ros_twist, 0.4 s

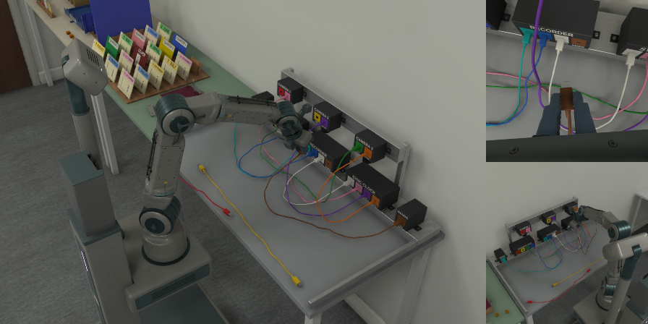R 570 -75 190, 46 15 -88, 31 -95 0, 14. Base. Camera -366 -1210 1279, 41 67 -62, 84 -54 -2

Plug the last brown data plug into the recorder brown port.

twist: {linear: {x: 0.138, y: -0.008, z: -0.166}, angular: {x: -0.01, y: -0.01, z: -0.55}}
gripper: {position: 0.000}
cmd_vel: {linear: {x: 0.000, y: 0.000}, angular: {z: 0.000}}
